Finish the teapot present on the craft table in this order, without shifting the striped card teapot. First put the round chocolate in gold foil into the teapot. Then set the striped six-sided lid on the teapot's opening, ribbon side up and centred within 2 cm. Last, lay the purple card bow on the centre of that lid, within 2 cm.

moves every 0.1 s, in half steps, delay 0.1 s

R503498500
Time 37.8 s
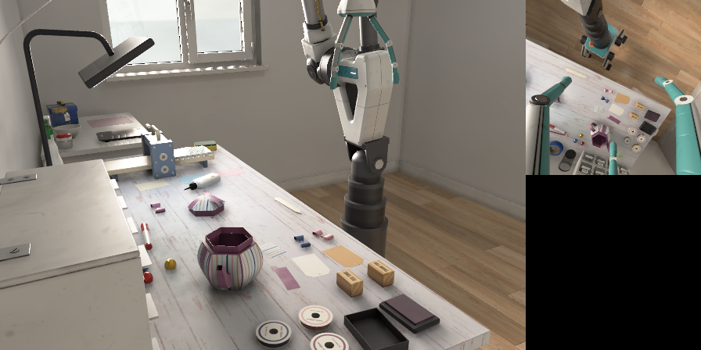C519 R555530519500600500535500406175t500404700i583548700m417548700e533448605

B500503500
B500512500
B500524500
B500537500
B500547500
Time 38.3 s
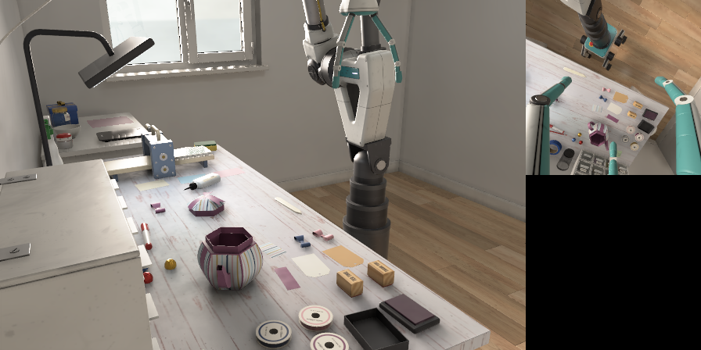C519 R558530512501600499535499406175t500404700i583548700m417548700e537449596

B500555500
B500560500
B500564500
B500565500
B500563500
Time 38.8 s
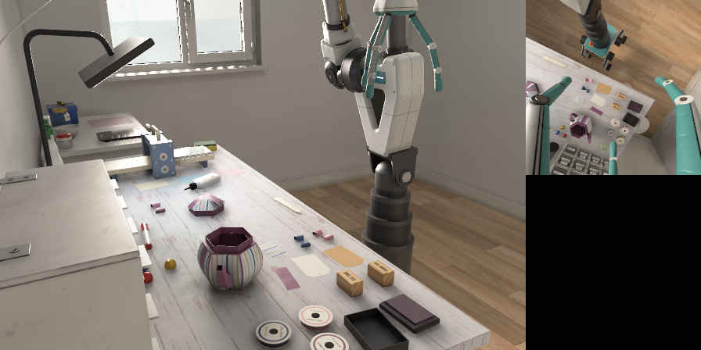C519 R570530479500600500535500406175t500404700i583548700m417548700e548449565

R501498504 B500560500
B500555501
B500548501
B500539500
B500528500
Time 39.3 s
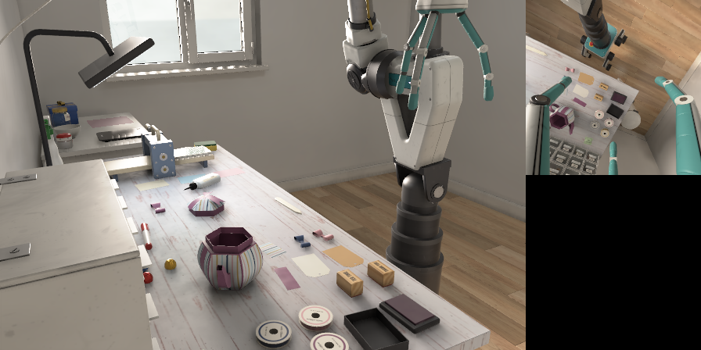C519 R580531451500600501535500406175t500404700i583548700m417548700e557448540

B500516500
hold
hold
hold
hold
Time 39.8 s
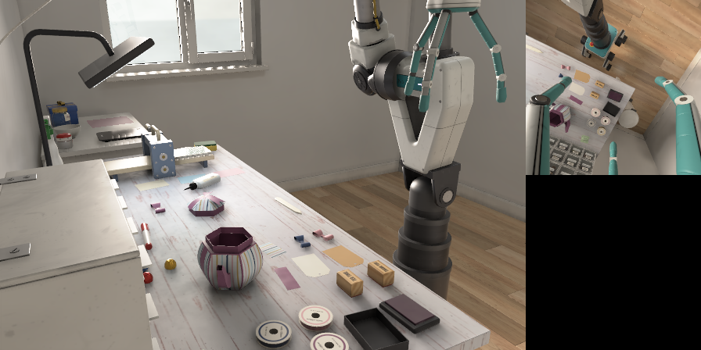C519 R581530450500600500535500406175t500404700i583548700m417548700e558448538

hold
hold
hold
hold
hold
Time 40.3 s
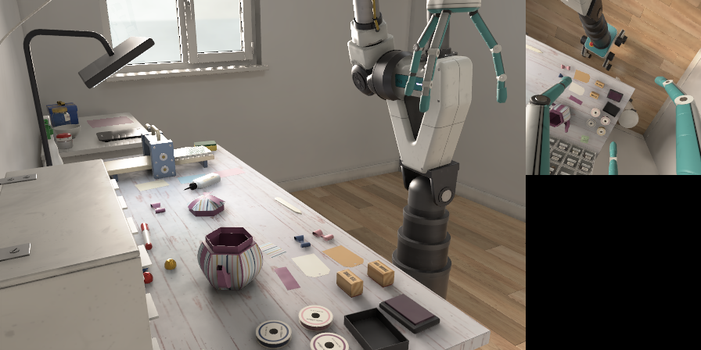C519 R581530449500600500535500406175t500404700i583548700m417548700e559448535

hold
R475514506t500504500i496498500m504498500
R447528512t500510500i492495500m508495500
R414546518t500512500i490494500m510494500
R394556521t500511500i490495500m510495500
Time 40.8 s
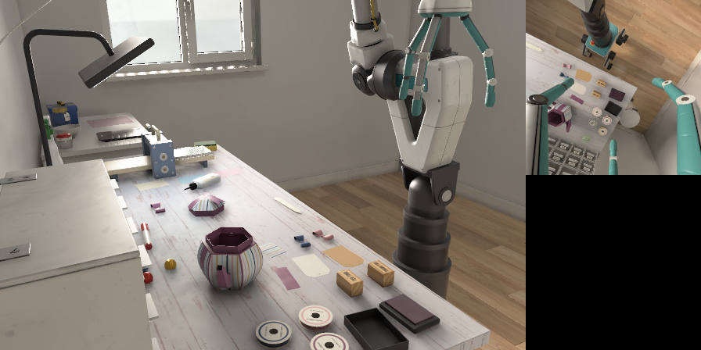C519 R574534450500600500535500406160t500414700i575543700m425543700e554449537

R382562525t500511500i490495500m510495500
R380564526t500511500i491495500m509495500
R378566527t500511500i491494500m509494500
R377566525t500511500i491494500m509494500
R377566525t500511500i490494500m509494500
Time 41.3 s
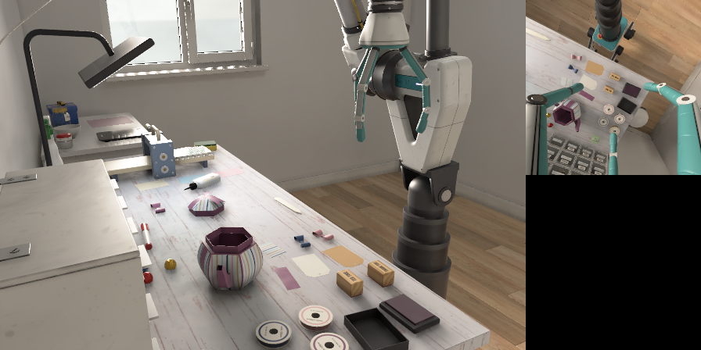C519 R549547455501600500535500406125t500432700i560534700m440534700e539454542

R377566525t500511500i490495500m510495500
R377566525t500511500i490495500m510495500
R379566524t500511500i490494500m510495500
R379564524t500511500i490494500m510494500
R378566523t500512500i490494500m510494500
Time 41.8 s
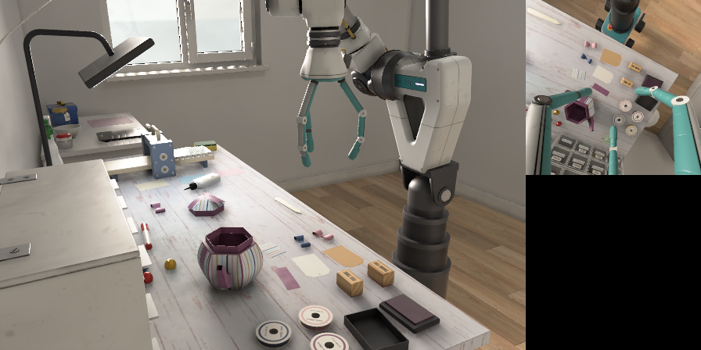C519 R524561460501600500535500406089t500450700i544525700m456526700e525462546

R378564523t500512500i490494500m510494500
R377566525t500512500i490494500m510494500
R377566525t500512500i489494500m510494500
R379566524t500506500i490494500m510494500e432572515
R378566523t500506500i495497500m505497500e422590522
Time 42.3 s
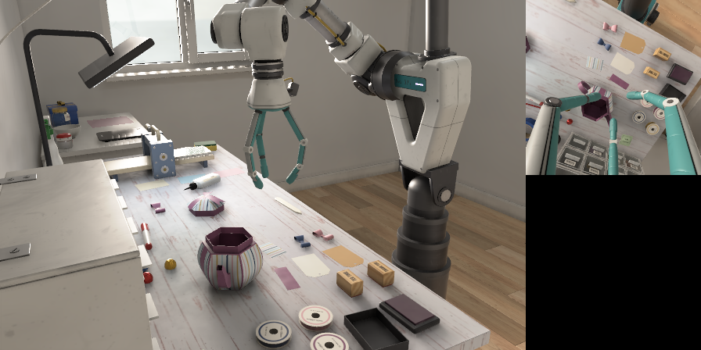C519 R498575465501600500535500406052t500468700i528516700m471517700e512473549

R378566523500500503500t500501500m501499500e417604526
R377566525t500507498i494497498m506497498e427604522
R379564524t500501500i499499500m502499500e436606517
R377564525e446602515
R377566525i502501501
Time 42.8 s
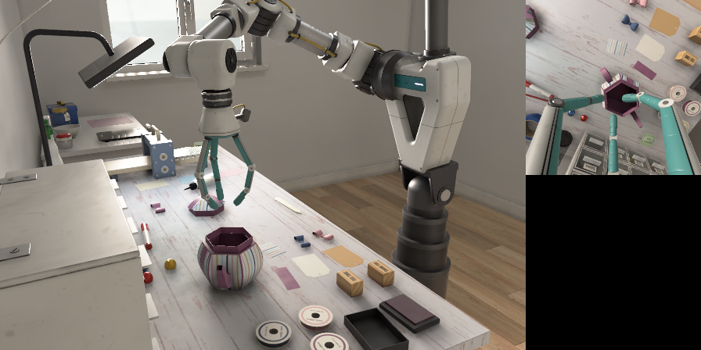C519 R473589470501600500535500406043t500472700i524514700m476514700e498493553

R379568524
R383572523e470600490
R391584520e474606482
R403592519
R432592515
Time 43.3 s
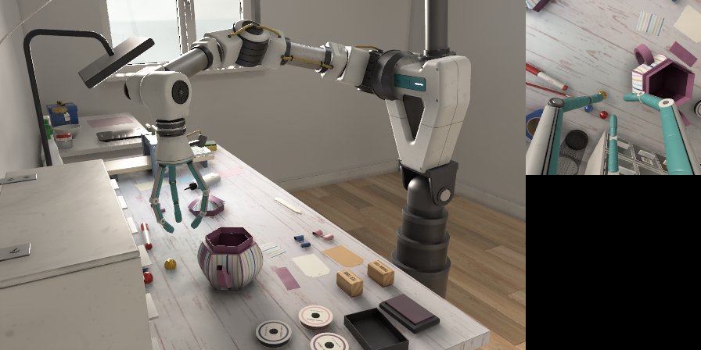C519 R449605474501600500535500406044t500472700i525514700m475515700e492513551

R460580510
R482554503
hold
hold
hold
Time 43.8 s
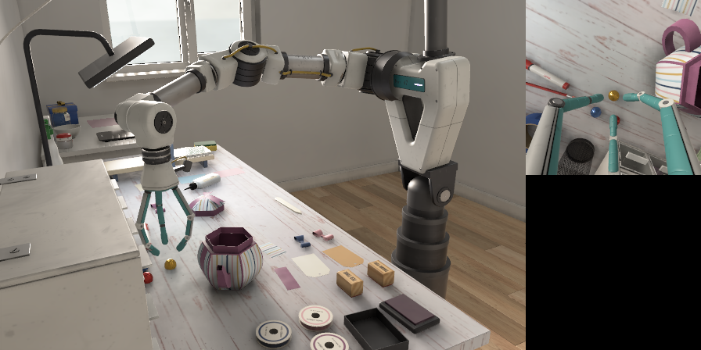C519 R443616475500600500535500406044t500472700i525514700m475515700e491521549

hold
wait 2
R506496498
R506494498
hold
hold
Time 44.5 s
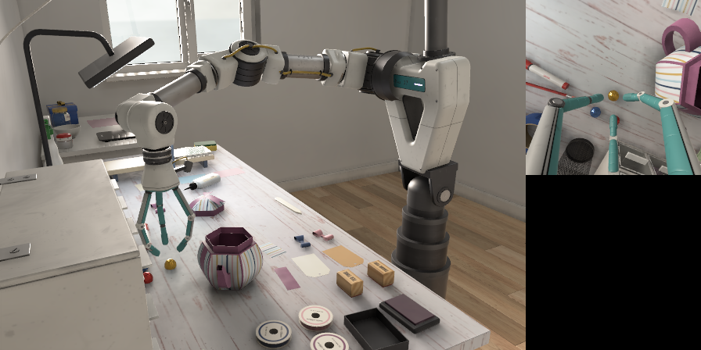C519 R443615475500600500535500406044t500472700i525514700m475515700e491521549

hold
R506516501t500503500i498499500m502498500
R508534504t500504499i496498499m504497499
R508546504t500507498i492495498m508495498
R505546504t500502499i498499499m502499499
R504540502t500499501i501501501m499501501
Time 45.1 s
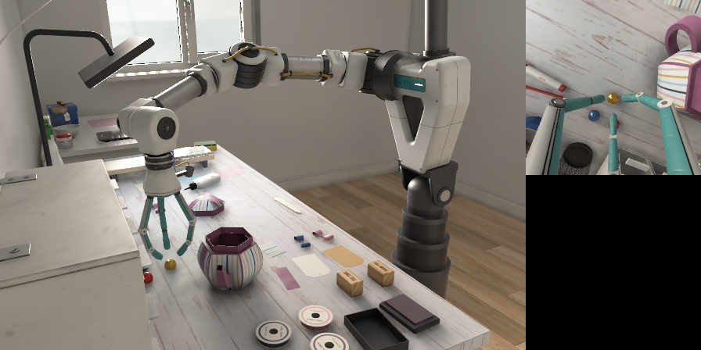C519 R444620476500600500535500406034t500476699i520512699m479512699e490523549

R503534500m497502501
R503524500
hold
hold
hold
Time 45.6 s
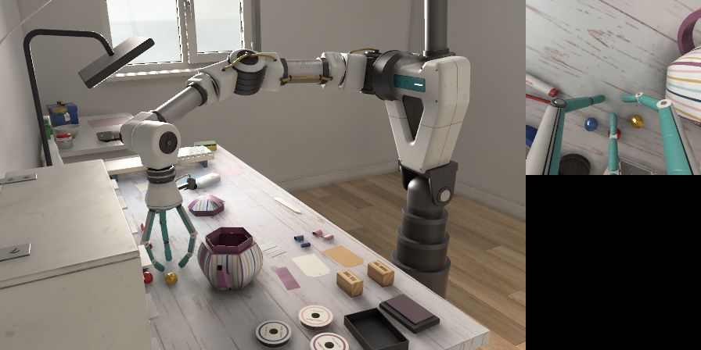C519 R444627476500600500535500406037t500475700i521513700m478512699e490527549

R504472499
R503448498500502500500
R505434489500510500500
R507442480500520500500
R510464466500532500500
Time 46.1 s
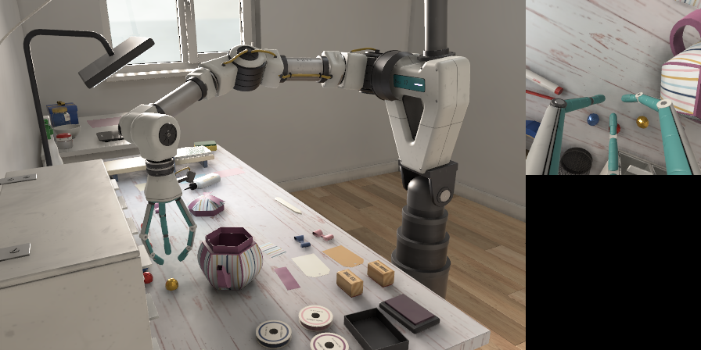C519 R444620475500600500532500405037t500475700i521513700m478512699e491522549

R513480456500538500500
R513492451500542500500
R513498451500544500500
R514504448500544500500
R513510451500540500500
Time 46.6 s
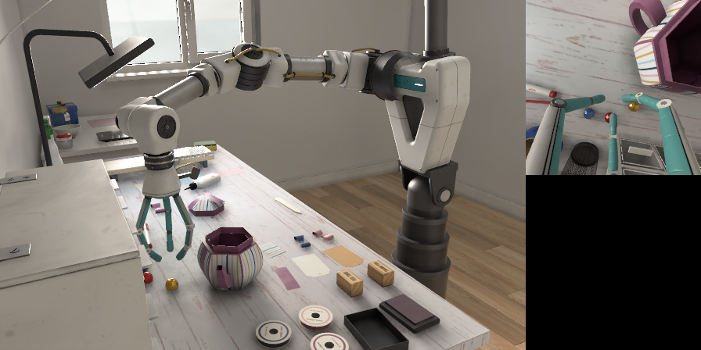C519 R446617468500600500509500400037t500475700i521513700m478512699e493523542

R512526459500528500500
R509542469
R506548481
R504546492
R503530498
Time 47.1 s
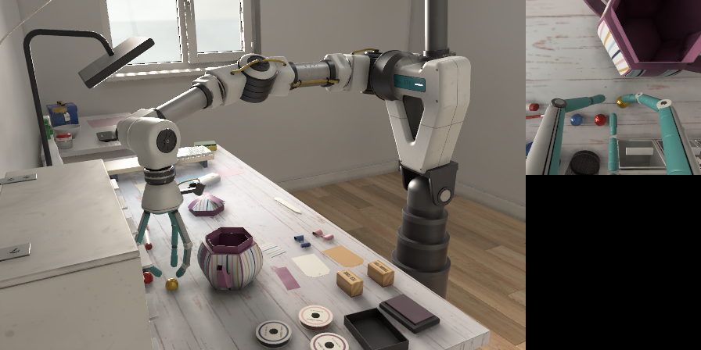C519 R447624460501600500490500400037t500475700i521513700m478512699e497531532

R503516500
hold
hold
hold
R503474500
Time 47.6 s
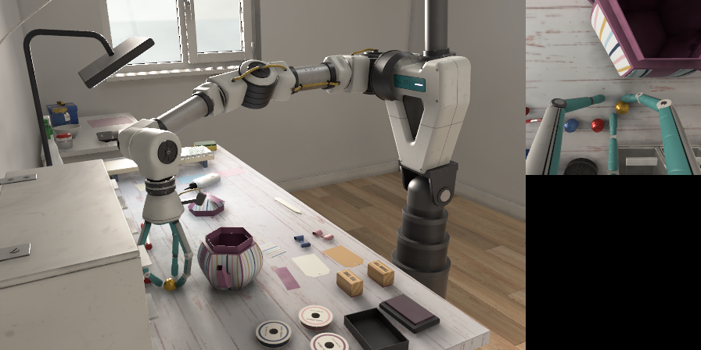C519 R447627459500600500490500400037t500475700i521513700m478512699e497533532

R503454498
R505446484
R510462470501500502500
R509494469
R508522477
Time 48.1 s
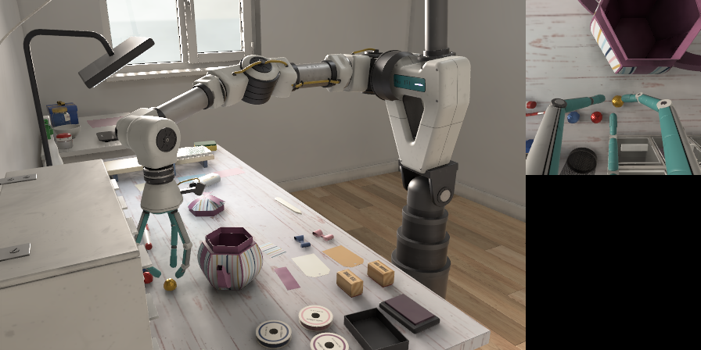C519 R448620457500600500490500400037t500475700i521513700m478512699e497530531

R504538492
R503538498
R503526500
hold
hold
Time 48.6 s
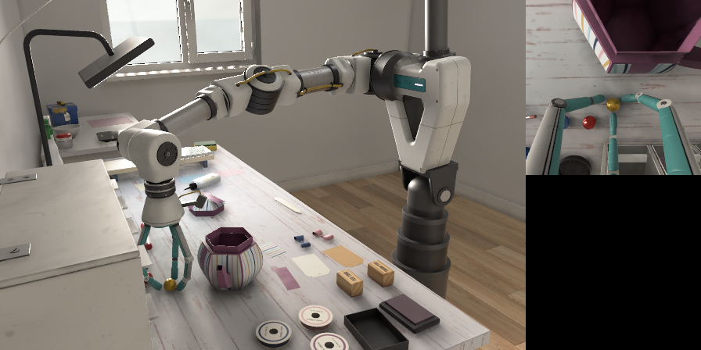C519 R448626455500600500490500400037t500475700i521513700m478512699e500535526

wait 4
R504498502
hold
hold
hold
Rt500506500i495497500m504498500
hold
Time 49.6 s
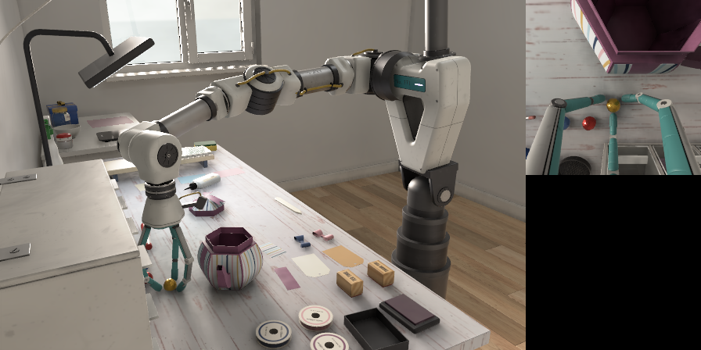C519 R448627455500600500490500400037t500475700i521513700m478512699e500536527

Rt500506500i495497500m504498500
Rt500506500i495497500m504498500
Rt500506500i495497500m504498500
Rt500502499i498499499m501499499
Rt500505498i493496497m506496498
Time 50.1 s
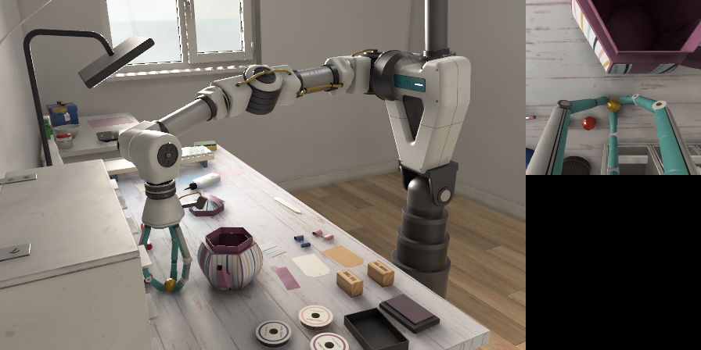C519 R448627455500600500490500400024t500483700i516509700m483510700e500535527

Rt500506497i492495496m508495497
Ri493495497
hold
Rt500505499
Rm507496498
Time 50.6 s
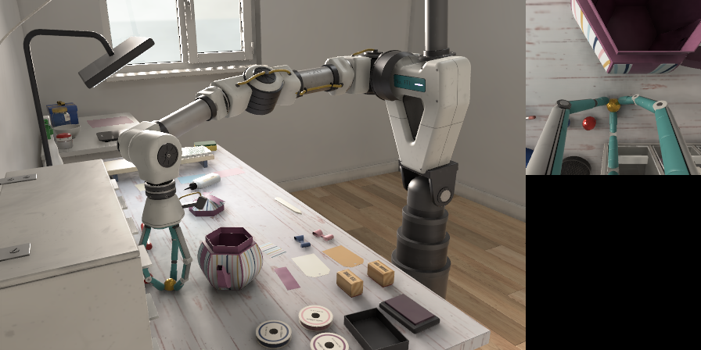C519 R448627455500600500490500400022t500484699i515509699m483510699e500536527

hold
hold
R506472501
R506446501
R503408500500494500500
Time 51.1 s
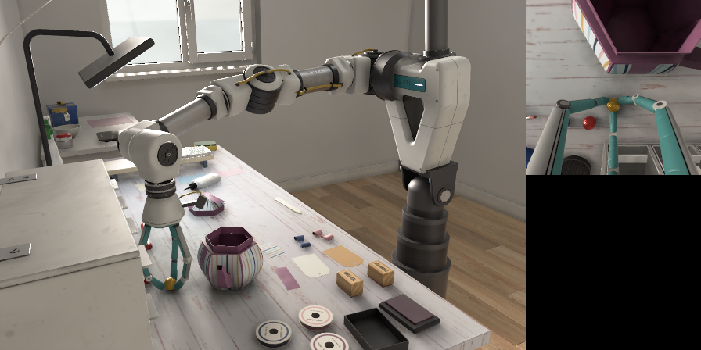C519 R448624455500600500490500400022t500483699i515509699m483510699e499533527

R506384501500486500500
R513366501500472500500
R528364504500462500500
R561382512500454500500
R595412518500452500500
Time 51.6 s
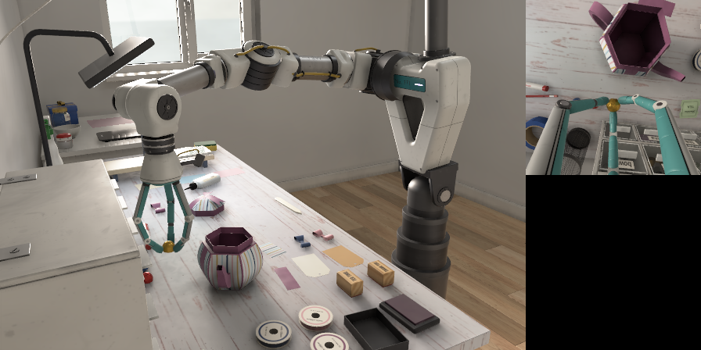C519 R452599455499600500509500400022t500483699i515509699m483510699e498517533

R625448522502450499500
R638476523502452499500
R627498521502462499500
R605508518500472497500
R568510512
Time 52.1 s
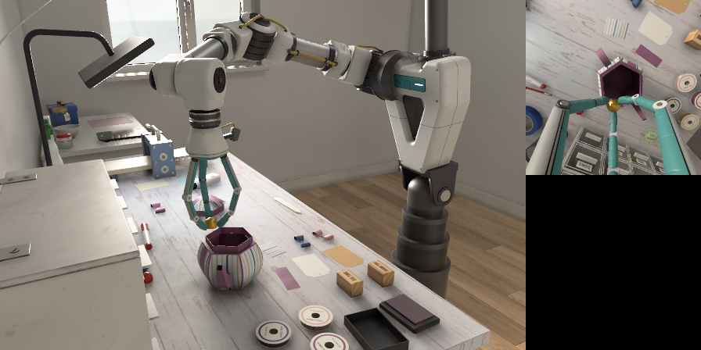C519 R476594460499600500538500408022t500483699i515509699m483510699e496503545

hold
hold
hold
hold
hold
hold
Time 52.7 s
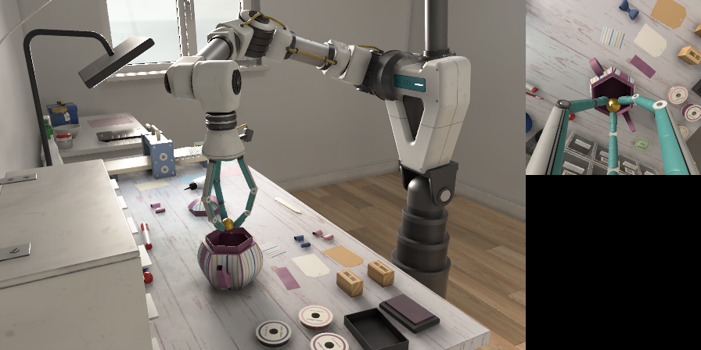C519 R480595461501600500541500409022t500483699i515509699m483510699e496503547

hold
R502498496
hold
Ri494496498m508497497
R502498499
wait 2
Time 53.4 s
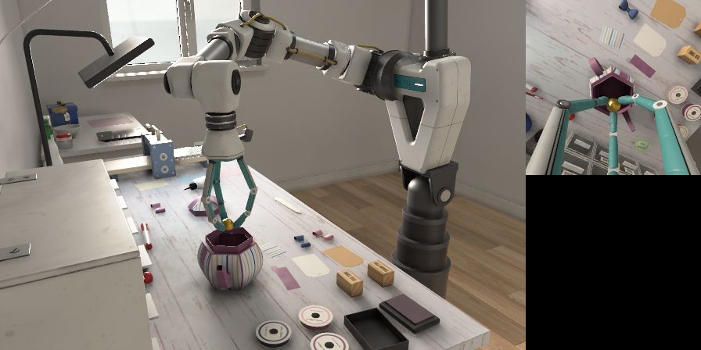C519 R480595460501600500541500409022t500484699i515509699m484510699e496503546

R504518502500498503500
R504538505
R505548506i493496498m506496498
R504546502
R503540500
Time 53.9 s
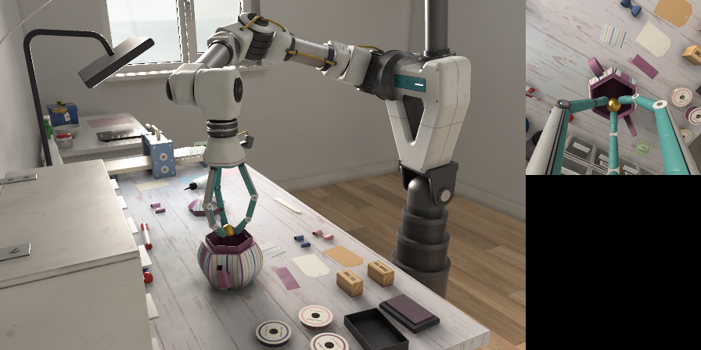C519 R480601461500600500542500409022t500484699i515509699m484510699e495506546

R503536500
R503524500
hold
hold
hold
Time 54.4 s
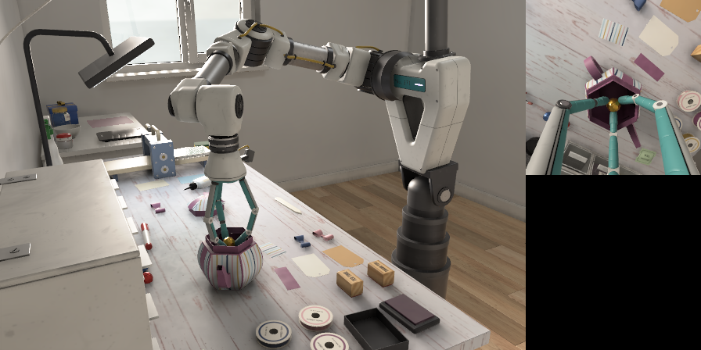C519 R480607461499600500542500409022t500484699i515509699m484510699e494508546

Rt500504499i494497499m505497499
Rt500501500i498499500m502499500
Rt500499500i501500500m499500500
Rt500499500i501500500m499501500
Rt500498500i502501500
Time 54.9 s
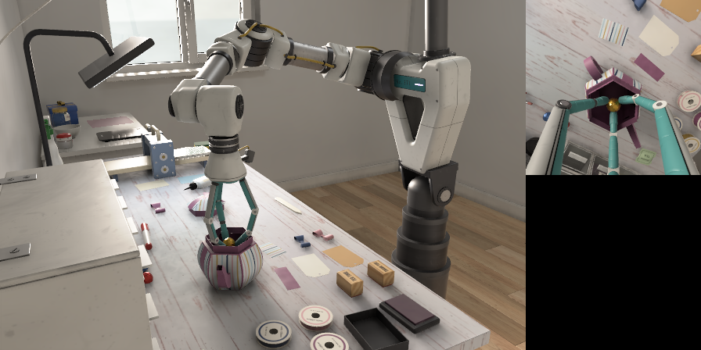C519 R480607461499600500542500409025t500482700i516509700m483510699e494508546

Rm499501500
R502494499
R503474498t500499500m500499500
R503452498t500499500m501499500
R504438499t500499500
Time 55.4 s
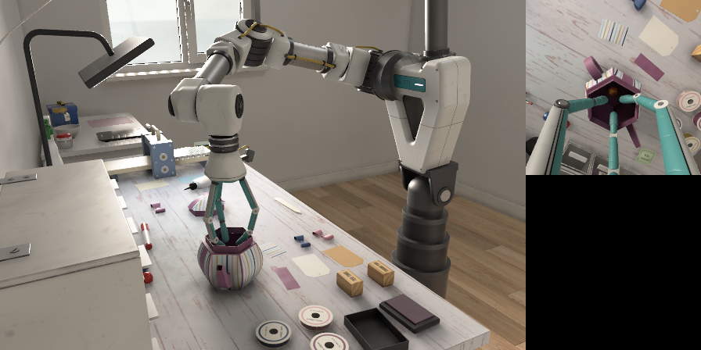C519 R480605461499600500542500409028t500480700i518510700m482511699e495507546

R503438500
R503456500
R502474499
hold
hold
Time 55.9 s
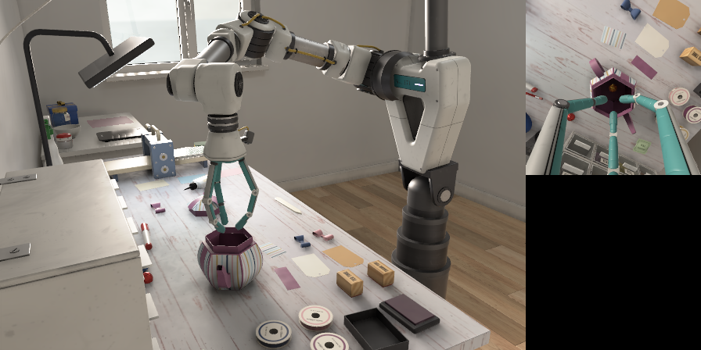C519 R480596461499600500542500409028t500480700i518510700m483510699e495503547

hold
R496498528500494500500t500498500i502501500m498501501
R488498558500488500500t500492500i507504500m493504501
R477500594500482500500t500487500i511506500m488506500
R472500614500478500500t500484500i514508500m485508500
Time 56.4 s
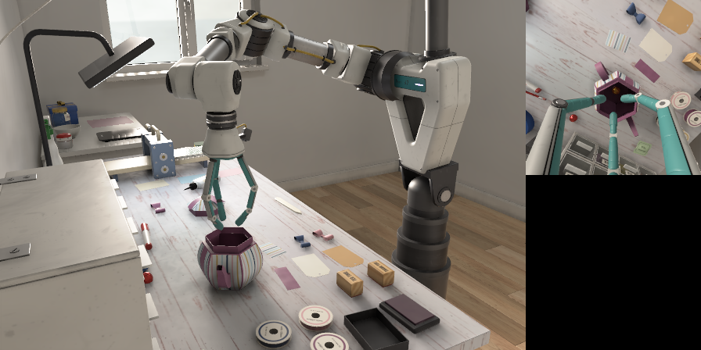C519 R478596469499600500547500411043t500472700i524514700m476514700e494502555

R471502626500476500500t500483500i515509500m485509500
R470502631500476500500t500483500i515509500m485509500
R470506631502474499500t500483500i515509500m485509500
R470508631502474499500t500483499i515509499m485509499
R470510631502474499500t500483499i515509499m485509499
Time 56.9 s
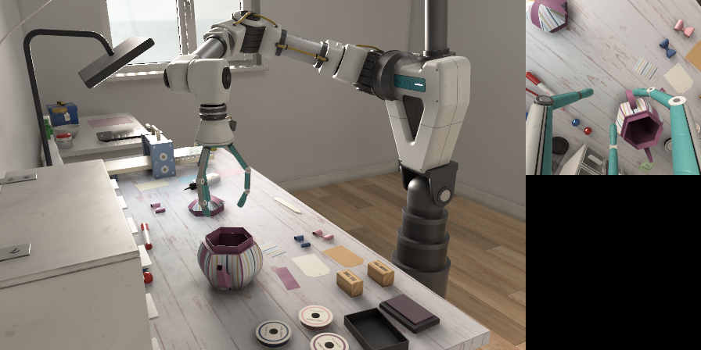C519 R471597495500600499561500421099t500444700i548528700m452528700e491502580

R470510631503474500500t500489500e511512616
R470510631503474500500i506503500e515514613
R470510631503474500500m498501500e520516609
R468510630500474500500e525522608
R470512631500474500500e530524609
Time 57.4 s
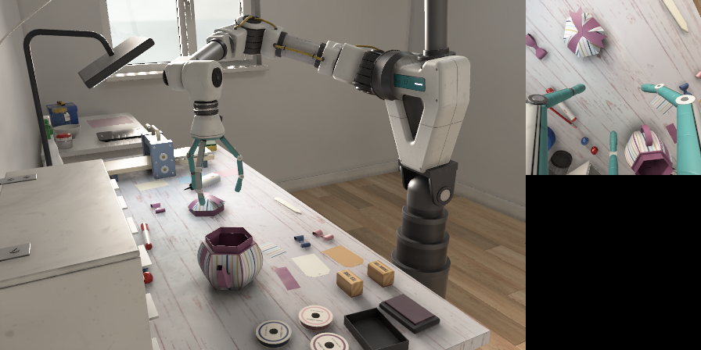C519 R464599522500600500575500434122t500432700i558534700m442534699e494505603

R470514631500476500500
R468518630502476499500
R470528626503478500500
R473538619503482500500
R478548595501488502500
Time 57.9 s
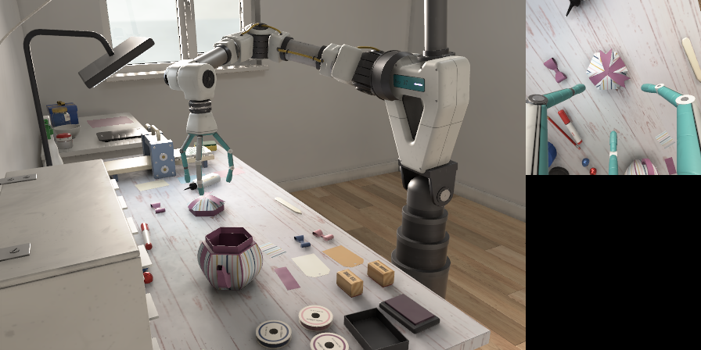C519 R457604548500600500585500447122t500432700i558534700m442534699e501511623

R485550568
R493538538
hold
hold
hold
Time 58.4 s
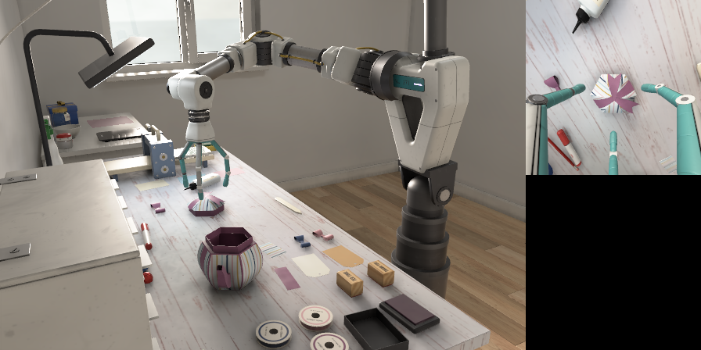C519 R455612557500600500586500449122t500432700i558534700m442534699e504515629

hold
R504520502t500502500i498499500m503498500
R505544504502500499500i497498500
R506560505t500507500i491495500m509494500
R504562502t500503500i498499500m502499500
R503556500t500505500i495497500m506497500
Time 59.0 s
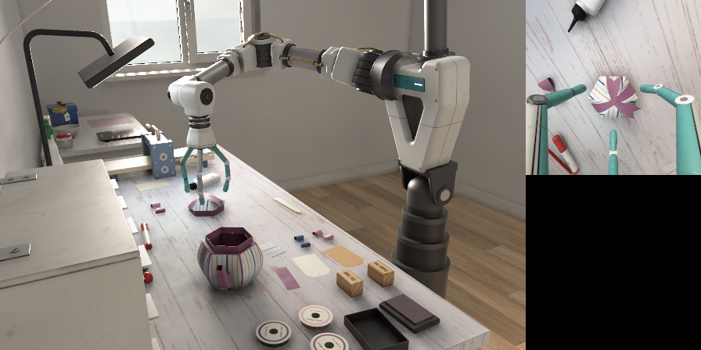C519 R455619558500600500586500449110t500437700i553530700m448530699e503519628

R503546500t500499500i502501500m497502500
R502528499
hold
R502502499
hold
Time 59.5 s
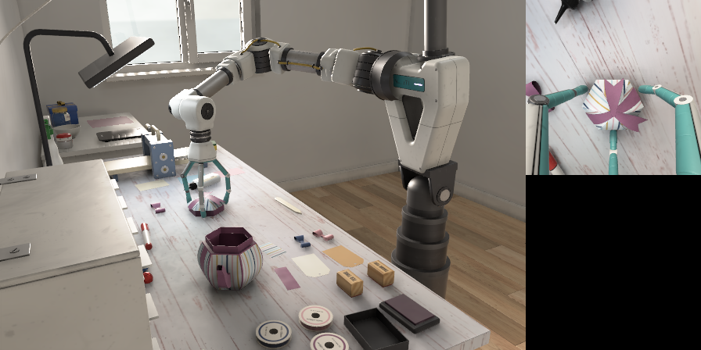C519 R455626558501600500586500449112t500437700i554531700m446531699e502521627

hold
Rt500505500i496498500m505497500
hold
Rt500505500i496498500m505497500
Rt500505500i496497500m505497500
Rt500505500i496497500m505497500
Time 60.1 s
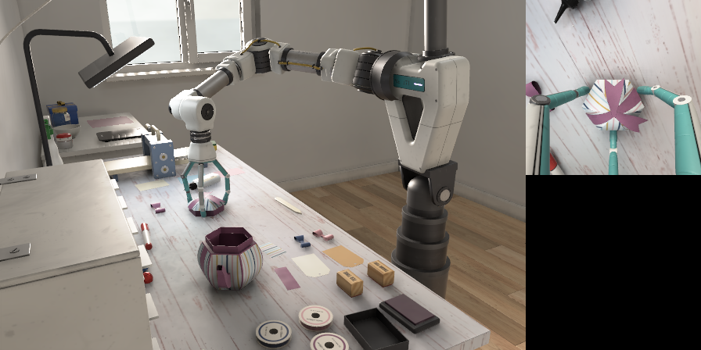C519 R455626558500600500586500449102t500443700i550529700m451529699e502521627

Rt500505500i496497500m505497500
Rt500505500i496498500m505497500
Rt500500499i496498500m500499500
Rt500503500i495497500m505497500
Rt500506500i491495500m509495500
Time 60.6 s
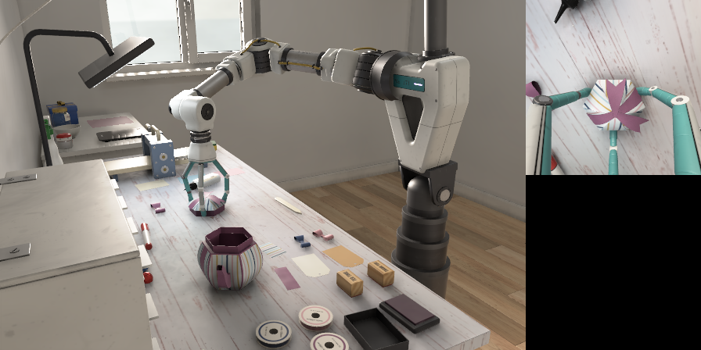C519 R455626558500600500586500449093t500447699i546526700m454526699e502521627

Rt500507500i492496500
Rt500507499m510495499
Ri492495499
Rt500505500i491495499
hold
